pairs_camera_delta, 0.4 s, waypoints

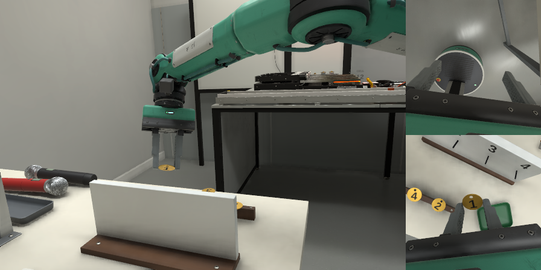R -78 62 647, -2 98 -21, -97 -7 -22, 34. L 306 57 232, 6 97 23, -61 -14 78, 110. Base. Camera 322, -6 -97 -23

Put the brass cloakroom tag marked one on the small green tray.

R: position x=-69 y=+2 z=+31 rotation rx=+20.9 ry=-14.7 rz=-0.2 grip=-4 | L: position x=+0 y=+0 z=+0 rotation rx=+0.1 ry=+0.0 rz=+0.0 | base forward=+0 left=+0 turn_left=+0.0
